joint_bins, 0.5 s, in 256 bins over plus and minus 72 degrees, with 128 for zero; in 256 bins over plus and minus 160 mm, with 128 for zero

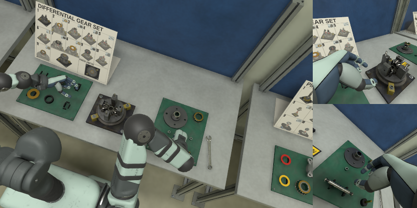R joints 139 -10 -59 136 -66 15 -20, 422 -322 989, 9 14 -99, 99 -13 7, 10, tips 13 23 104, 13 55 105, 5 37 62, -8 34 56. L joints 138 74 44 123 25 -14 -25, 455 166 1044, -13 -73 -67, -98 17 0, 22, tips 12 -15 104, 13 -63 105, 5 -37 62, -8 -34 56. Torso joints 714. Base. Camera 33 -221 2039, 45 2 -89, 31 -94 13

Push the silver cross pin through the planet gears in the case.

115 124 140 125 139 140 122 33 128 128 128 128 128 128 128 128 128 128 128 128 128 128 128 128 128 128 128 71 128 128 128 128 128 128 128 128 128 128 128 128 128 128 128 128
